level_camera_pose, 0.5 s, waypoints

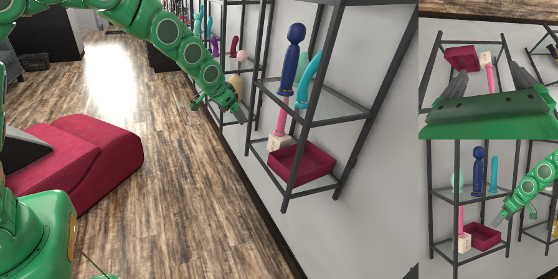R 83 395 720, 47 83 29, -52 0 86, 94. Camera 1416, 0 57 82, 100 0 0
R521599430547583529448500586094

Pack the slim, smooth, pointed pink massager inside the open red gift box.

R530605435554578532449500586090
